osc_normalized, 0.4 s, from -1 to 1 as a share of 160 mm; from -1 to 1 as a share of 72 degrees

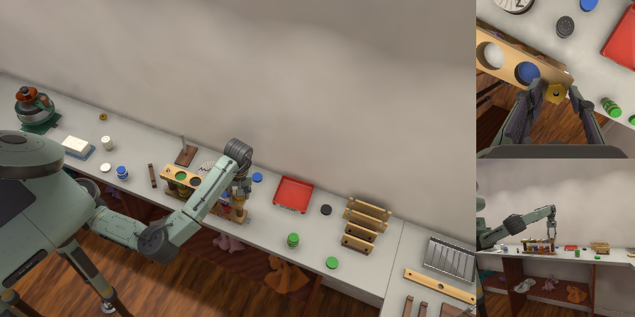R 607 -359 163, 0 0 -100, 67 -74 0, 44. Base. Camera 13 -867 1405, 46 39 -80, 64 -77 -1

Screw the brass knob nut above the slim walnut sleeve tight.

[-0.003, 0.001, 0.006, -0.001, 0.000, 0.695, 0.27, 0.000, 0.000, 0.000]
